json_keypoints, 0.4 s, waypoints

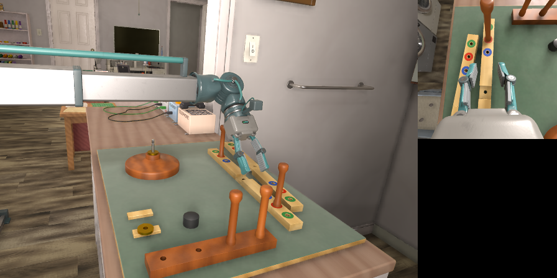R 1005 -137 79, 4 -70 -72, -100 -6 0, 43. Camera 623 -685 353, 40 86 -31, 91 -40 7
{"arm": {"points": [999.6, -53.5, 164.7, 1036.1, -135.3, 78.9, 973.1, -139.0, 78.8]}}

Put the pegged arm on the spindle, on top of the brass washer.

{"arm": {"points": [1010.6, -48.2, 120.3, 1040.0, -130.9, 32.6, 976.8, -129.4, 32.7]}}
